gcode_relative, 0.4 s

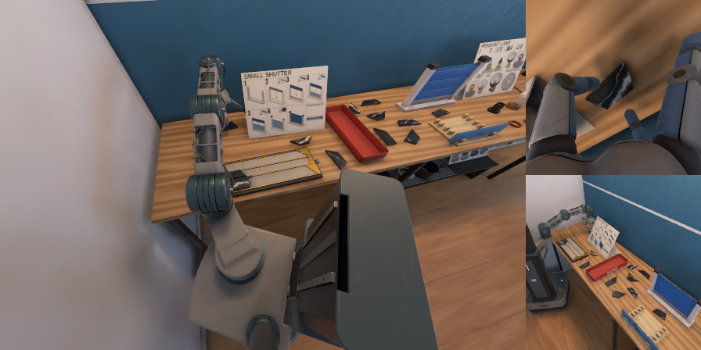R 370 -609 819, 0 0 -100, 59 -80 0, 68, tips 0 -44 158, 124 0 138, 0 43 158, -124 0 138. Base. Head -74 54. Camera -40 93 1402, 16 -56 -81, -96 -27 0

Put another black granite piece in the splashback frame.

G91 G1 X-0.8 Y-0.3 Z-2.7 A0.0 B0.0 C0.0 S68.2
